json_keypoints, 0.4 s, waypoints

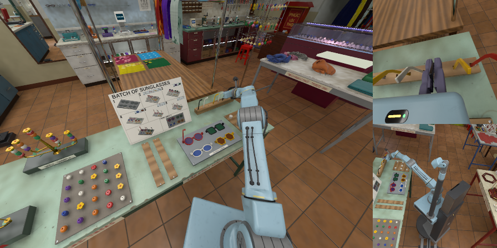R 889 129 106, 65 62 -45, 69 -72 1, 3. Base. Head 15 46. Camera 18 205 613, 67 18 -72, 26 -97 0
{"arm": {"points": [811.0, 54.5, 160.0, 880.5, 137.0, 106.3, 896.6, 120.3, 106.4]}, "base": [0.0, 0.0, 0.000], "head": [0.258, 0.802]}

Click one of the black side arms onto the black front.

{"arm": {"points": [805.4, 49.6, 208.7, 876.1, 130.9, 155.0, 890.0, 116.5, 155.2]}, "head": [0.256, 0.802]}
